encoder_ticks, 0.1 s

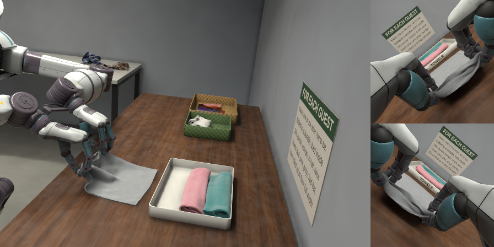R joints 136 72 -107 126 38 -52 66, 736 -292 876, 30 -1 -95, 95 14 29, 3, tips 21 43 155, 30 67 155, 5 65 156. L joints 115 21 -84 113 28 -87 77, 745 -141 875, 29 -2 -96, -93 20 -29, 6, tips 22 -40 154, 29 -67 155, 6 -65 155. Torso joints 291. Base. Camera 1151 -1237 1402, -10 94 -33, 99 14 9
3590,2871,829,3483,2479,1457,2797,3,21,43,155,30,67,155,5,65,156,3353,2284,1093,3333,2368,1062,2924,6,22,-40,154,29,-67,155,6,-65,155,291,0,0,2048

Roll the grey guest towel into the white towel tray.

3589,2878,820,3497,2494,1449,2793,0,23,62,149,29,55,151,6,57,152,3342,2284,1091,3346,2379,1047,2928,0,23,-56,149,29,-54,151,7,-60,152,291,0,0,2048
